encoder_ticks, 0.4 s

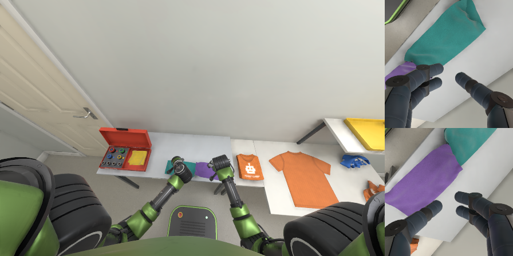R joints -20 -13 109 -13 -101 -31, 411 -104 176, 40 29 -87, 51 71 48, 18, tips 0 -18 145, 12 17 146, -12 17 146. L joints -35 -17 107 -52 -71 -89, 418 117 176, 31 0 -95, 71 67 23, 17, tips 0 18 145, 12 -16 147, -12 -17 147. Torso joints 840. Base. Camera 105 6 1037, 59 5 -81, 8 -100 0
1817,1897,3286,1905,897,1698,18,0,-18,145,12,17,146,-12,17,146,1650,1850,3265,1451,1238,1035,17,0,18,145,12,-16,147,-12,-17,147,840,0,0,2048

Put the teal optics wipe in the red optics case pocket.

1824,1901,3282,1900,899,1667,44,0,-34,145,12,32,146,-12,32,146,1659,1868,3246,1464,1213,1048,43,0,33,145,12,-32,147,-12,-32,147,839,0,0,2048
